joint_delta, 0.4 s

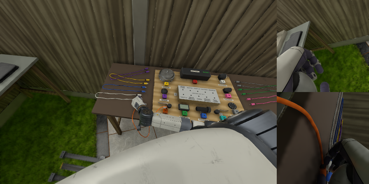R joints 4 33 -51 110 -34 -63 15, 465 -191 803, 46 -60 -65, 79 61 0, 9, tips 17 30 106, 18 65 108, 6 43 74, -10 40 66, -21 39 60. L joints -19 63 51 125 73 -92 12, 390 469 1136, 0 0 -100, -100 1 0, 10, tips 17 -29 107, 18 -65 108, 6 -43 74, -10 -40 66, -21 -40 59. Torso joints 773. Base. Head -22 55. Camera 117 -27 1473, 53 -22 -82, -38 -93 0

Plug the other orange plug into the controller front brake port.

R500500500499500501500493t500505500i500495500m500500500l500500500 L500501499500500501501501t500500500i499500500m500500500r500500500l500500500 B500500500
